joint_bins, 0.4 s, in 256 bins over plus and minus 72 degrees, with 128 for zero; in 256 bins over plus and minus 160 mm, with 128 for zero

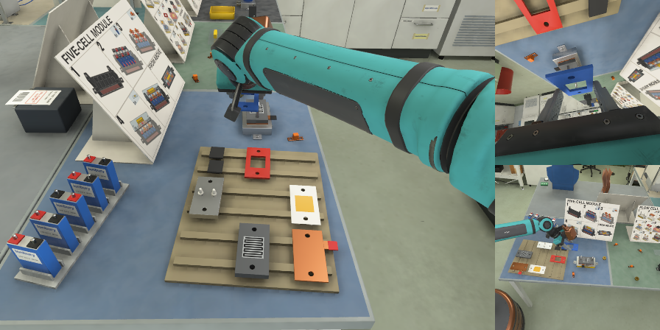R joints 64 7 92 -33 49 51, 323 -755 158, -13 -68 -72, 98 -18 0, 57. Base. Camera 424 -61 541, -12 -75 -65, -99 14 2

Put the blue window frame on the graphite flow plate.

137 138 118 137 121 112 119 128 128 128
